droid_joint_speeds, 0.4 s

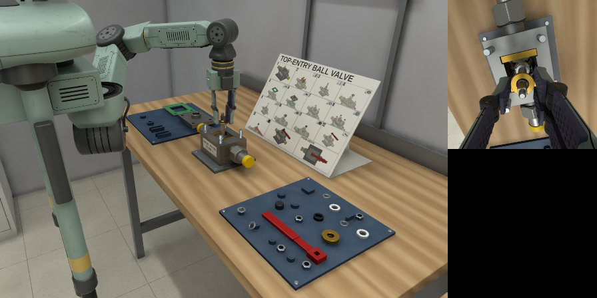R joints -70 112 68 122 60 96 -134, 587 16 132, 0 1 -100, 97 -23 0, 28. Torso joints 586. Base. Camera 73 -834 534, 46 76 -46, 85 -52 0

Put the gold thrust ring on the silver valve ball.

[-0.01, -0.07, 0.15, 0.11, 0.13, -0.12, -0.03, 0.78, 0.000, 0.000, 0.000, 0.000]
